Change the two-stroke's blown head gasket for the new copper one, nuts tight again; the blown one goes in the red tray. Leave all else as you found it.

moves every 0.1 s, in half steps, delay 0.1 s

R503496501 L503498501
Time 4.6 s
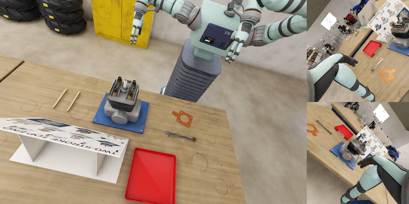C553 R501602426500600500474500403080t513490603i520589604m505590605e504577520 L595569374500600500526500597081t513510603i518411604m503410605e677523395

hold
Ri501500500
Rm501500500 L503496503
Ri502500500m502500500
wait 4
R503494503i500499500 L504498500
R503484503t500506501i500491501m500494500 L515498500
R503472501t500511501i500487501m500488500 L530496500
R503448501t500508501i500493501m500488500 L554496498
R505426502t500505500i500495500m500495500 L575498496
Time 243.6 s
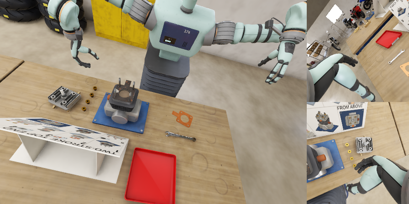C553 R456610375568570519432571481043t513511605i520567605m505567605e429554445 L628569351500600500515500599081t513510603i518411604m503410605e686553417

hold
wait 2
R507500501502506495500t500506500i500494500m500494500
R518504501503514488500t500512500i500489500m500489500
R530510500503526477500t499512500i500488500m500488500
R544516500503538468500t500503499i500498499m500498499
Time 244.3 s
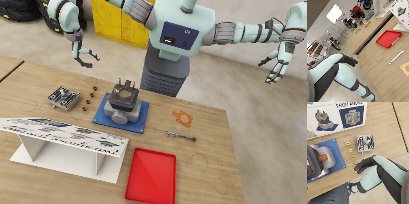C553 R458611375572567517435574485033t513516605i520562605m505562605e429554445 L628569351500600500515500599081t513510603i518411604m503410605e686553417

R555520502502544460500t501511497i499494499m500494498
R563524503497550453500t500503500i500497500m500497500
R566524501492552451500t500507499i499496500m500496500
R567524503488552453500t501514496i499493498m499493498
R567526503484550454500t500499500i500500501m500500501
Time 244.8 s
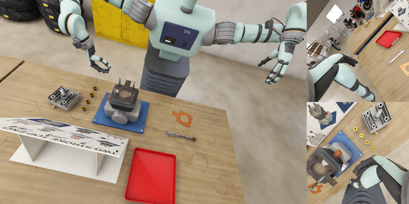C553 R475617373592534481467594506014t513527604i520553605m505553605e428557451 L628569351500600500515500599081t513510603i518411604m503410605e686553417

R564526502481546458500t500505499i500497499m500497499
R549528498487534471500t499492503i501503501m500503502
R535532495493522484500m500502501
R527528492495512493500
R522518490
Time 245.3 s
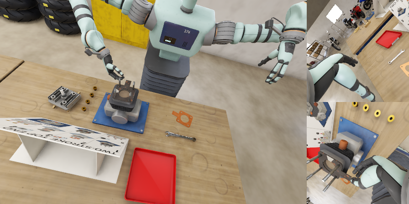C553 R489624372585500447500600501011t513529604i520552605m505552605e427559451 L628569351500600500515500599081t513510603i518411604m503410605e686553417

R523508488
R525500487t500499500
R523496488
R518496490
R509498496
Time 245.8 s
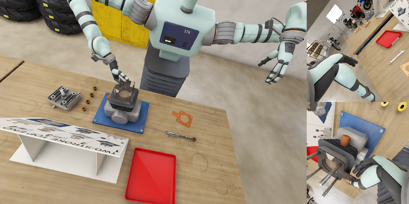C553 R496627368584500445500600500014t513526605i520553605m505553605e427560442 L628569351500600500515500599081t513510603i518411604m503410605e686553417

hold
hold
R501496502
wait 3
Rt500506500i500495500m500495500
hold
